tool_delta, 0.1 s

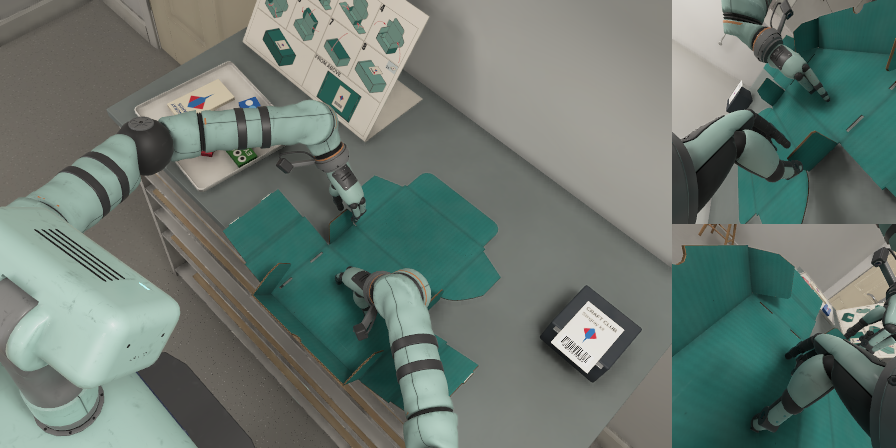R 75 1099 522, -1 100 2, -57 -2 82, 59, tips 11 -12 102, 12 84 105, 5 37 63. L 64 1037 675, 5 100 5, -71 0 71, 13, tips 13 -21 104, 13 -57 106, 6 -37 62. Base. Camera 1110, 3 85 53, 100 -4 0

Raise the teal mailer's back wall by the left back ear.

R501501512501500500485t501506502i502489503m500500500 L499501519500500500493t500495500i500507500m500500501 B500500500
